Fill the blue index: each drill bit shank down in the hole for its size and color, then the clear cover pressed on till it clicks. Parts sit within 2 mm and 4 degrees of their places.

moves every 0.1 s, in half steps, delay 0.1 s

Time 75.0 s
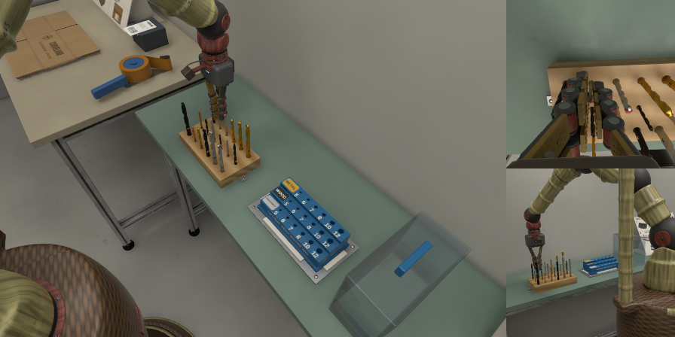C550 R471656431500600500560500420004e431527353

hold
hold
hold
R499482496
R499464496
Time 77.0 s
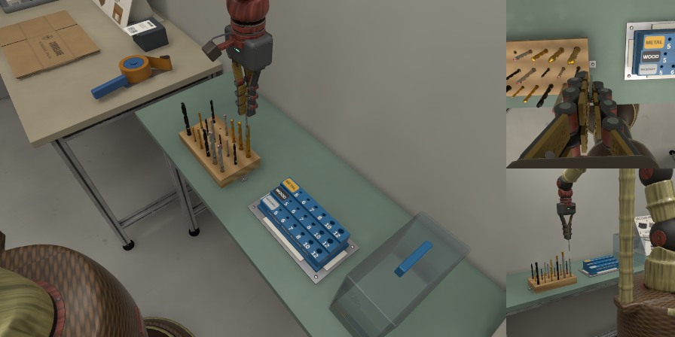C550 R494618390500600500560500420003e430503321

R553510401
R553514403
R550522404
R546538411
R541550422500500500500
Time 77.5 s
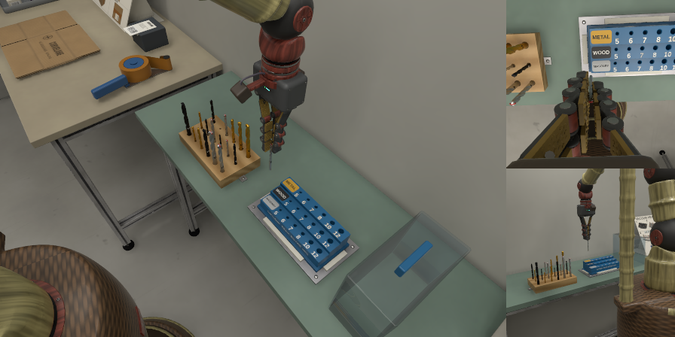C550 R507623365500600500560500420003e434502311

R528558446
R513560468
R501546488499500498500
R499528498
R498510499
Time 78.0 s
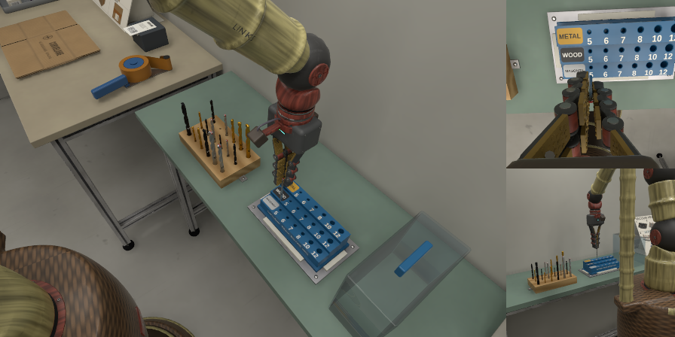C550 R513637356500600500560500420003e441506310

hold
hold
hold
hold
hold
R501510498
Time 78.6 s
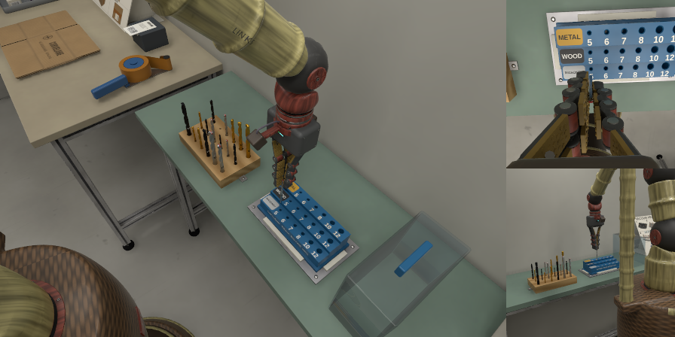C550 R513638356500600500560500420003e441506310

R502526499
R503536497
R501536498
R499530498
R497526497
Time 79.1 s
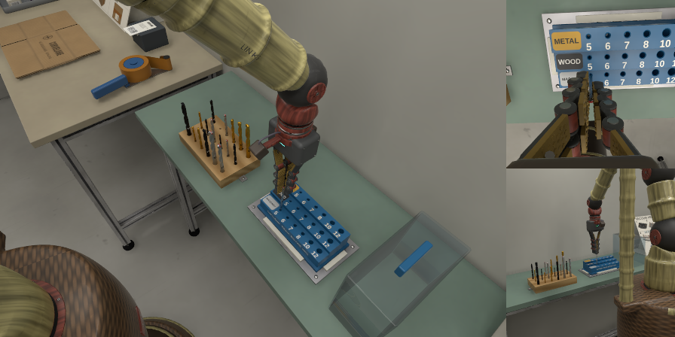C550 R513646356500600500560500420003e445509312

R497526495
R499528496
R499522498
R501514498
hold
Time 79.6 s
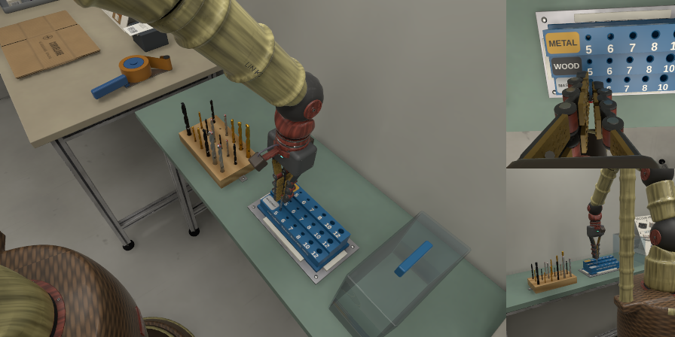C550 R513653356500600500560500420003e448512314

R499500498
hold
hold
R499496498500500500510
R499496498500500500506
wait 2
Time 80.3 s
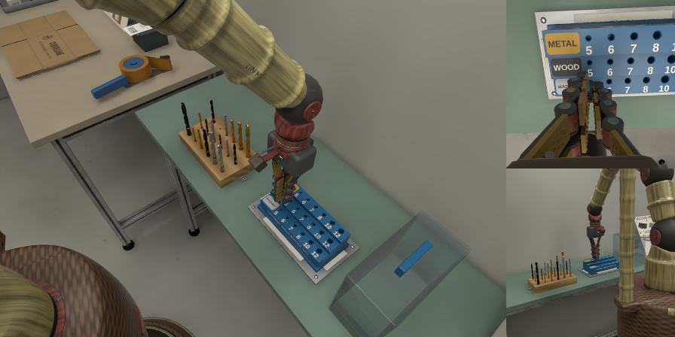C550 R513654356500600500560500420003e448513315

hold
hold
hold
hold
hold
